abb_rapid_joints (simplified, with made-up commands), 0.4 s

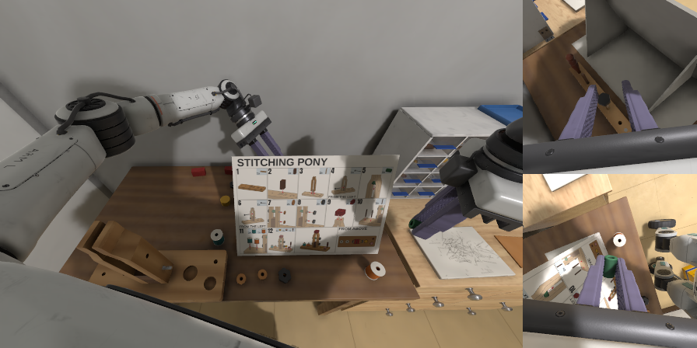R joints 117 56 -107 118 -75 88 -17, 389 -243 231, 0 -1 -100, -97 24 0, 18. L joints 84 27 -93 53 -45 77 92, 559 73 161, -19 -68 -71, -96 28 -1, 39. Torso joints 390. Base. Head 15 47. Camera 147 20 558, 66 18 -73, 26 -97 0
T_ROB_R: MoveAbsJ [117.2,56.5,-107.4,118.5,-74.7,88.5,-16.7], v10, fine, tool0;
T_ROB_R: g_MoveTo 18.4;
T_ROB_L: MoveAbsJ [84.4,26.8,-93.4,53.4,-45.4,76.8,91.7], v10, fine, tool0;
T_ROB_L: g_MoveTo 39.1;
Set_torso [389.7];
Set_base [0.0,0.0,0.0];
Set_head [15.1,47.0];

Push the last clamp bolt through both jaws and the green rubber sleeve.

T_ROB_R: MoveAbsJ [117.2,56.6,-107.4,118.4,-74.7,88.4,-16.8], v10, fine, tool0;
T_ROB_R: g_MoveTo 0.0;
T_ROB_L: MoveAbsJ [82.2,22.3,-93.8,47.8,-45.7,75.4,91.7], v80, fine, tool0;
Set_base [-0.1,0.0,0.0];
Set_head [15.0,47.0];
